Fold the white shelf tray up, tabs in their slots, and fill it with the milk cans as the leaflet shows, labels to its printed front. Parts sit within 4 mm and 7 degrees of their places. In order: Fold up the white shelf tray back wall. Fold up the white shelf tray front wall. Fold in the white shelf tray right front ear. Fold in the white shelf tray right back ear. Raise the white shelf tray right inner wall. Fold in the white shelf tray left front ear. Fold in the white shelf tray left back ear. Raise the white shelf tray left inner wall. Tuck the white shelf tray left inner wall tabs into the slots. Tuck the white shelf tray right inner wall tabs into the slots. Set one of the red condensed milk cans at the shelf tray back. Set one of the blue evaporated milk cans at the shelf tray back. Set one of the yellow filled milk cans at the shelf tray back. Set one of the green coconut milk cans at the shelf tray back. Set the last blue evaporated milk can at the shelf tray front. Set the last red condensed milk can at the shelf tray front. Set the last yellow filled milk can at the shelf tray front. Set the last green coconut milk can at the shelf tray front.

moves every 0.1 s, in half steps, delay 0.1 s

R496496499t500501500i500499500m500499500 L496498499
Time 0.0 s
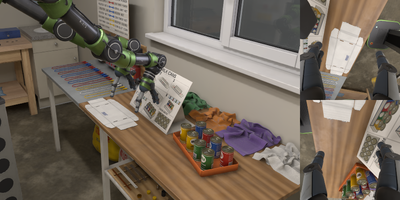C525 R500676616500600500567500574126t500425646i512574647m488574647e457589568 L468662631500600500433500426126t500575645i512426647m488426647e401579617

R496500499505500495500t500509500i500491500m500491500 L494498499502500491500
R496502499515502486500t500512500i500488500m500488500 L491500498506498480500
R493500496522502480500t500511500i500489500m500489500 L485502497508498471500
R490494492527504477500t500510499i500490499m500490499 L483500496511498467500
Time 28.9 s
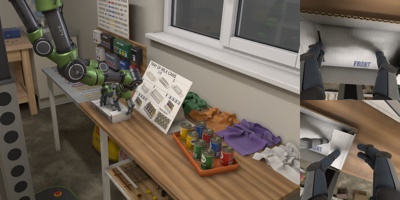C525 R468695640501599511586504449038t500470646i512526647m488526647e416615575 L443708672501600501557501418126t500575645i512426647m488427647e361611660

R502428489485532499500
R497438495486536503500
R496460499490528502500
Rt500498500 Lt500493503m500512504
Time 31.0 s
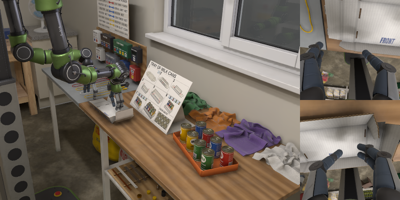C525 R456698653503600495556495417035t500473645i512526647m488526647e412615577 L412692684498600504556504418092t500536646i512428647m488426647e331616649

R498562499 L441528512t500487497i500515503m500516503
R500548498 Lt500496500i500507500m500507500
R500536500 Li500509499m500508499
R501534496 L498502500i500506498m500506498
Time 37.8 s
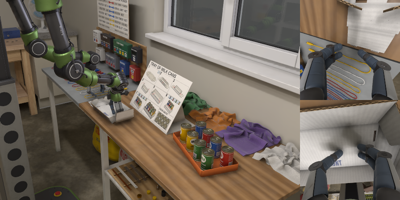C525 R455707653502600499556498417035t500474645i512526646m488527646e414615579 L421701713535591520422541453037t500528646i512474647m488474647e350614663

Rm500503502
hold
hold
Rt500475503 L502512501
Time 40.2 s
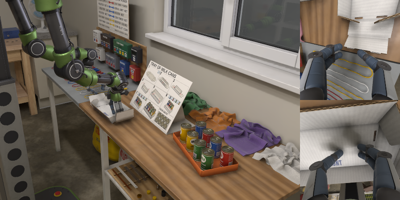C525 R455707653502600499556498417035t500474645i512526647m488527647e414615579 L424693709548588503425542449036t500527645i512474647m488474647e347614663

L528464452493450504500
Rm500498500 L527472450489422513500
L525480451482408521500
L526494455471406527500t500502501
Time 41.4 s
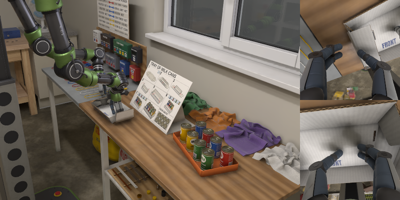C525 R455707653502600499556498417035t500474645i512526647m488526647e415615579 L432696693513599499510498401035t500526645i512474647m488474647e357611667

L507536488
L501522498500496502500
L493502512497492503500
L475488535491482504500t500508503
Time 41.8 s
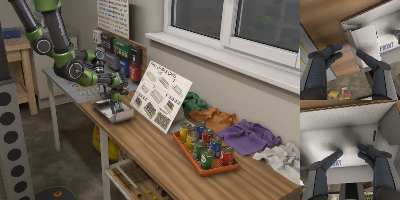C525 R455707653502600499556498417035t500474645i512526647m488526647e415615579 L433697691513599497514495401033t500524644i512474647m488474647e357611667

L458480555487470505500t500507503
L439484574481460505500t500505502
L428494585476452504500
Rt500477503 L431504582476450504500t500501500
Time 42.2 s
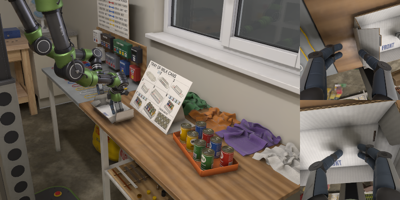C525 R455707653502600499556498417035t500474645i512526647m488526647e414615579 L426694700511599490531487406040t500531647i512474647m488474647e353612670

L441512571481452505500t500497499
Rm500497500 L460512548487464505500t500496498
L478508528
hold
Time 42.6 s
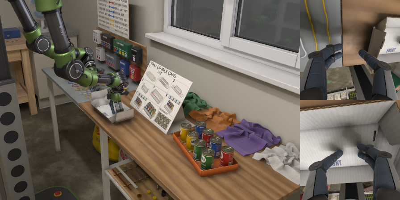C525 R455707653502600499556498417035t500474645i512526647m488526647e414615579 L417695710513598482554478418038t500529646i512474647m488474647e351611673

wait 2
L500502502500500500500
hold
R490532494t500471502i500505500m500503500 L502502500t500496500i500505500m500505500
R490514492t500461499i500514500m500513500 L505502497
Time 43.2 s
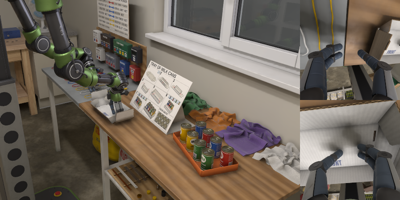C525 R455707653502600499556498417035t500474645i512526647m488526647e414615579 L416695711512598482555478420037t500528645i512474647m488474647e350612673

R488492495t500450495i500521500m500525499 L507500494t500496500i500505500m500505500
R482466504t500443490i500526500m500531499 L505500495i500501500m500501500
R483442514497492497500t500453485i500528500m500529500 Lt500495499i500505499m500504499
R485440516511460493500t500486499i500529500m500527500 Lt500488496i500510497m500509497
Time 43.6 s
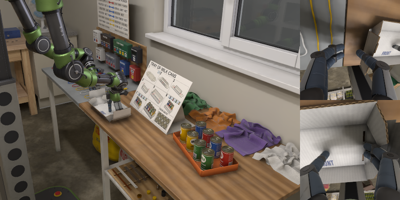C525 R454705653502600497557496418110t500423640i512549647m488552647e412616577 L417696710512598482555478420028t500523645i512478647m488479646e350612672

R490460509524426490500t500506506i500519499m500517500 Lt500485495i500513496m500512496
R494480508534400488500t500515510i500511499m500510499 L499498496t500503501i500499501m500498501
R498488509538388487500 Lt500507503i500494502
R498490511538384489500m500501500 Lm500493503
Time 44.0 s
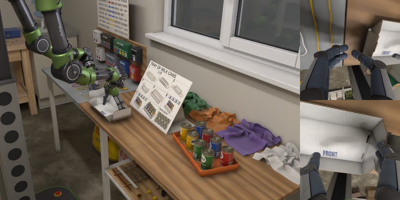C525 R452698655506599512585501447126t500421643i512573647m488573647e412615576 L417695710512598482555478420012t500515643i512486645m488485645e350612672

R501490512540382488500t500502501
R499490513540382488500
R496490511538386489500
R498490509535396490500
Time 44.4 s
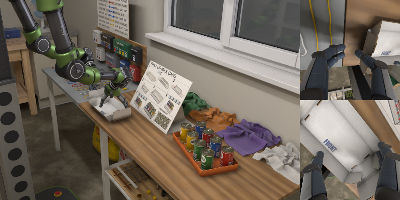C525 R453696658497593536599498512126t500424645i512574647m488574646e417614581 L417695710512598482555478420023t500521645i512480646m488480647e350612672

R498490509531412491500
R499494504519442493500
R499498502509470496500
R498498500
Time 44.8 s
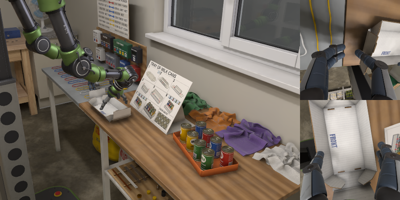C525 R452695660483587545583489554126t500424645i512574647m488574647e421613585 L417695710512598482555478420023t500521645i512480646m488480647e350612672

hold
hold
hold
hold
hold
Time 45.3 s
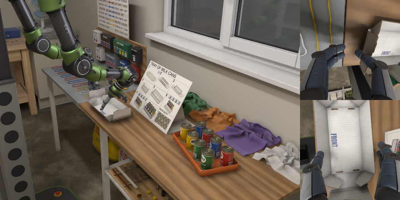C525 R452695660482587545582488556126t500424645i512574647m488574647e421613585 L417696710512598482555478420023t500521645i512480646m488480647e350612672

R497500497 L495498497
R497498495 L495498495
hold
R497498497
hold
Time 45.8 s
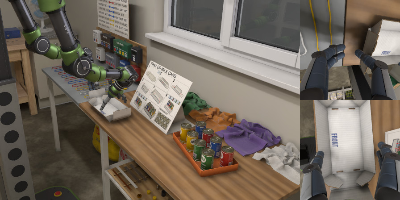C525 R452695659482587545582488556126t500424645i512574647m488574647e421613585 L417695710512598482555478420023t500521645i512480646m488480647e349612672

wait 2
Rt500495498i500505498m500505498
Rt500485492i500515492m500515492
Rt500477486i500523486m500523486
Rt500478484i500523484m500523484
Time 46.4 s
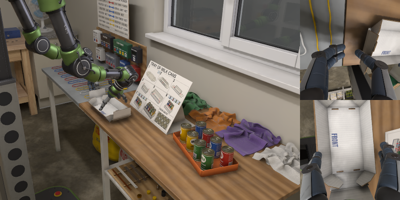C525 R451695659482587545582488556126t500412639i512586641m488586641e421613585 L417695710512598482555478420023t500521645i512480646m488480647e349612672

Rt500485488i500516488m500516488
Ri500509493
hold
hold
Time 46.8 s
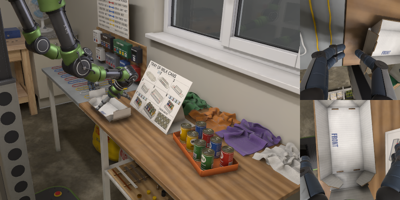C525 R451695659482587545582488556126t500397627i512602629m488602629e421613585 L417695710512598482555478420023t500521645i512480646m488480647e349612672

R490500509 L490498509
R482500519 L482498519
R475498524 L477500526
R476498522 L479500523
R483498514 L483498516
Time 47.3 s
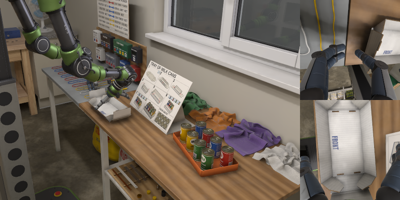C525 R449695662482587545582488556126t500397627i512603628m488602629e420613586 L414696713512598482555478420023t500521645i512480646m488480647e349612673

L492498508500502500500
hold
hold
hold
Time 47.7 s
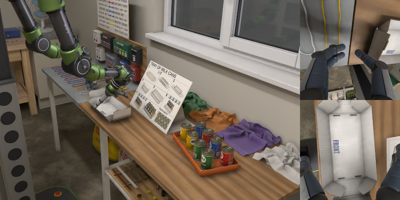C525 R447695664482587545582488556126t500397627i512603628m488602629e420613586 L413695714512598482555478419023t500521645i512480646m488480647e349611674

R500524500497500507500
R500544500494500510500
R500548500493502512500
R500536498
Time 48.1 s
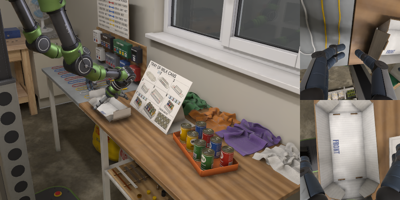C525 R447699664479587544582492556126t500397627i512603628m488602629e425610591 L413695714512598482555478419023t500521645i512480646m488480647e349611674

R500520498497500505500
hold
hold
hold
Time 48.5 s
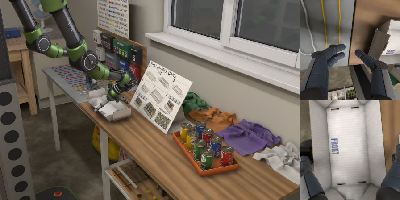C525 R447703664476588542583496556126t500397627i512603628m488602629e427609593 L413696714512598482555478419023t500521645i512480646m488480647e349611674

hold
hold
Rt500509506i500490506m500490506 L500498498
Rt500513509i500486509m500487509
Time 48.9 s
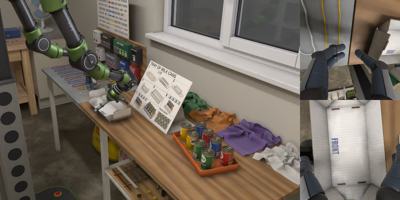C525 R447703664476588542583495556126t500398628i512601630m488600630e427609594 L413696714512598482555478419023t500521645i512480646m488480647e349611674

Rm500487509
Rt500506504i500489507m500489507
Rt500495496i500489507m500504497
Ri500487508
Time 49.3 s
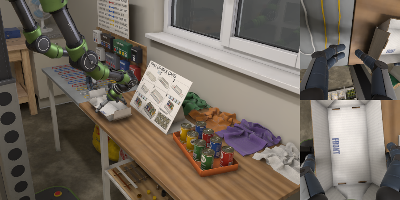C525 R447703664476588542583495556126t500407634i512586639m488590637e427609593 L413695714512598482555478419023t500521645i512480646m488480647e349612674

Ri500488507
Rt500509505i500498500m500491505
Rt500511507i500499500m500489507
hold
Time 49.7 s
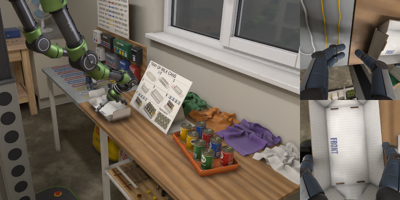C525 R447703664476588542583495556126t500407633i512583641m488588638e427609593 L413695714512598482555478419023t500521645i512480646m488480647e349611674

Rt500506504i500496502m500494503
Ri500495502m500496502
Ri500495502
Rt500503502i500495502
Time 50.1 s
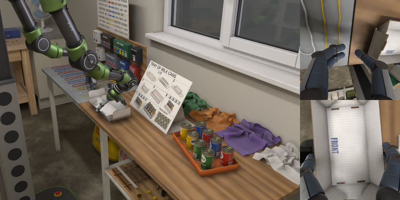C525 R447702664476588542583496556126t500409635i512582642m488586639e427609593 L413695714512598482555478419023t500521645i512480646m488480647e349611674

hold
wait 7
R500498498
hold
hold
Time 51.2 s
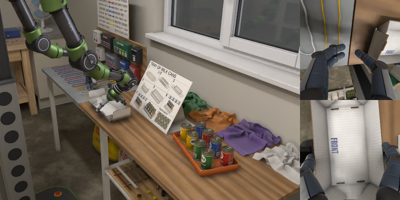C525 R448702664476588542583496556126t500409635i512581642m488585639e427609593 L413695714512598482555478419023t500521645i512480646m488480647e349612674

Ri500496502
R500498498m500499501
hold
hold
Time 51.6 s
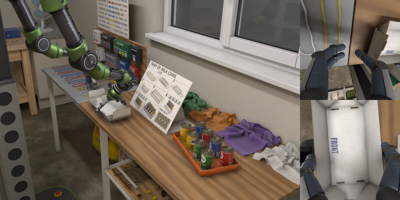C525 R448702664476588542583495556126t500409635i512580642m488585640e427609593 L413695714512598482555478419023t500521645i512480646m488480647e349612674

Rm500498501
hold
R500498498t500503502m500497501
hold
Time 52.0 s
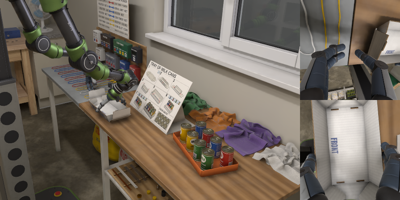C525 R448702664476588542583495556126t500409635i512579643m488584640e427609593 L413695714512598482555478419023t500521645i512480646m488480647e349612674

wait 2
Rt500501501i500498501
Rt500501500i500499500m500500501
Rt500499499i500501499m500502499
Rt500497498i500503498m500503498
Rt500495497i500505497m500504496
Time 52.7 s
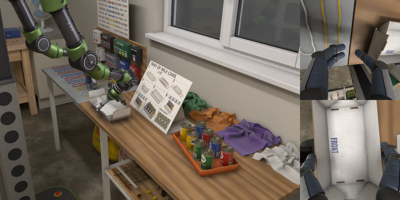C525 R448702664476588542583495556126t500409635i512579642m488584640e427609593 L413695714512598482555478419023t500521645i512480646m488480647e349612674

Rt500492495i500510494m500509494
Ri500514492m500511494
Rt500497498i500513493m500509495
Ri500509495m500505497
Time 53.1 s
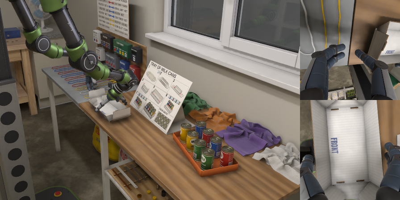C525 R448702664476588542583495556126t500402630i512591636m488594634e427609593 L413695714512598482555478419023t500521645i512480646m488480647e349612674

Ri500504497m500502498
R498502499
R498508499
R496512499
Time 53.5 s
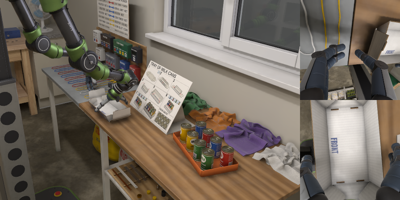C525 R448702664476588542583495556126t500402630i512596632m488596633e427609593 L413695714512598482555478419023t500521645i512480646m488480647e349612674

R498514499
R498510499
hold
hold
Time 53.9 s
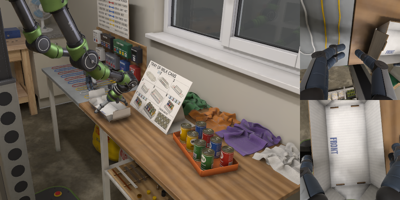C525 R447704664476588542583496556126t500402630i512597632m488596633e428608595 L413695714512598482555478419023t500521645i512480646m488480647e349612674

hold
R500500498
Ri500497502m500497502
R500500498i500489508m500489508
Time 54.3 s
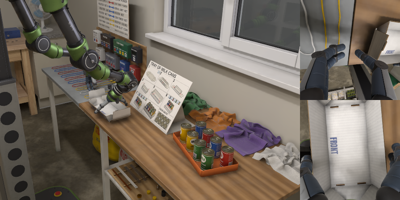C525 R447704664476588542583496556126t500402630i512596632m488596633e428608595 L413695714512598482555478419023t500521645i512480646m488480647e349612674

Ri500488509m500488509
Ri500490507m500490507
Ri500489507m500497502
Ri500484507
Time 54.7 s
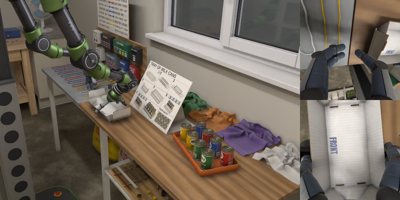C525 R448704664476588542583495556126t500401630i512584641m488587639e428608595 L413695714512598482555478419023t500521645i512480646m488480647e349611674

Ri500496501m500495502
Rt500504503i500496501m500492504
Rt500507505i500497501m500492504
Ri500494503m500492504
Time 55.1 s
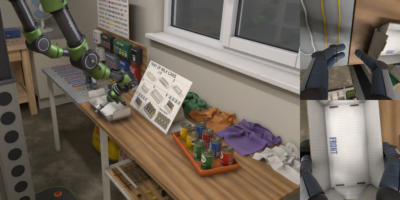C525 R448704664476588542583495556126t500402631i512580642m488583641e428608594 L413695714512598482555478419023t500521645i512480646m488480647e349611674

Rt500505504
Rt500503502
Rt500502501i500498501m500497501
Rm500498501
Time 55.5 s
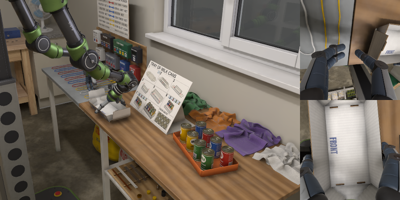C525 R448704664476588542583495556126t500404632i512578644m488581642e428608594 L413695714512598482555478419023t500521645i512480646m488480647e349611674

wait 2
R497500497t500502502i500497501m500496502
hold
R497498497
hold
R498496499
